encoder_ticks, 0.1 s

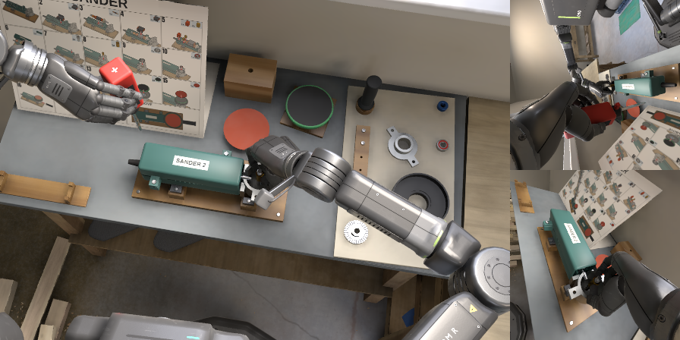R joints 81 42 -82 111 70 -54 33, 466 -44 87, -9 16 -98, 74 67 4, 4, tips 18 33 106, 18 59 108, 7 45 63, -10 42 56, -22 42 51. L joints 105 60 -84 89 143 -75 -121, 496 208 283, 53 -49 -69, 69 72 2, 35, tips 15 -21 124, 21 -72 125, 3 -71 125, -12 -71 121, -27 -88 110. Torso joints 257. Base. Camera 72 -94 1143, 36 5 -93, 16 -99 0
2971,2527,1118,3310,2843,1436,2418,4,18,33,106,18,59,108,7,45,63,-10,42,56,-22,42,51,3241,2734,1088,3061,3675,1195,670,35,15,-21,124,21,-72,125,3,-71,125,-12,-71,121,-27,-88,110,257,0,0,2048

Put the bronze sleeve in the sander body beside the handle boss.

2965,2527,1116,3309,2837,1441,2418,0,18,36,105,19,53,105,7,45,63,-11,42,56,-21,41,51,3242,2735,1088,3061,3675,1195,670,21,16,-63,107,21,-49,118,4,-58,120,-11,-64,120,-27,-88,110,257,0,0,2048
